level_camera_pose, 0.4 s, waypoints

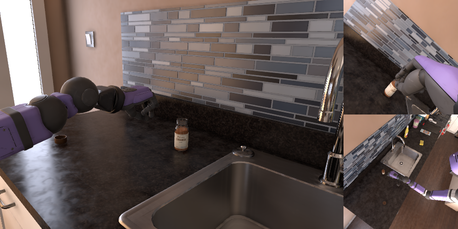R -67 212 707, 38 80 47, 50 -60 62, 1, tips 15 40 122, 24 59 122, 6 54 123, -9 31 78, -18 32 70. Camera 341, 0 28 96, 100 -2 0
R483553427538580547550440562001t500500500i500500500m500500500r500500500l500500500

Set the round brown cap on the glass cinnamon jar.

R483553427538580547550440562014t499483504i500518502m499489491l501500501
